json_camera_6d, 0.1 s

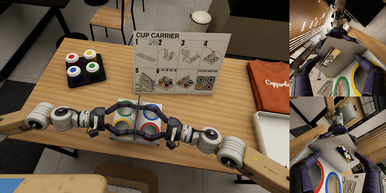R -13 90 549, -94 -23 25, 12 -91 -40, 90, tips 0 -54 146, 0 53 147. L -47 85 550, 99 4 16, -10 91 40, 91, tips 0 54 146, 0 -53 146. Base. Camera 678, 3 -49 -87
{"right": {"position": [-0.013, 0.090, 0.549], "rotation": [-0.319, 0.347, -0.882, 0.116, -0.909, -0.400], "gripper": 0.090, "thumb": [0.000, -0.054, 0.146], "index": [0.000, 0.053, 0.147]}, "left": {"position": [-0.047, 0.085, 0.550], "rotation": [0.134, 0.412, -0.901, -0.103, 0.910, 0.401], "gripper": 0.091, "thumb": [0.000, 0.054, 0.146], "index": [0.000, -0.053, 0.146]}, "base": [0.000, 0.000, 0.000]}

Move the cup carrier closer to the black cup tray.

{"right": {"position": [-0.016, 0.090, 0.548], "rotation": [-0.315, 0.349, -0.883, 0.113, -0.910, -0.399], "gripper": 0.075, "thumb": [0.000, -0.051, 0.146], "index": [0.000, 0.047, 0.148]}, "left": {"position": [-0.042, 0.087, 0.549], "rotation": [0.131, 0.413, -0.901, -0.106, 0.910, 0.401], "gripper": 0.076, "thumb": [0.000, 0.051, 0.146], "index": [0.000, -0.049, 0.147]}, "base": [0.001, 0.002, 0.004]}
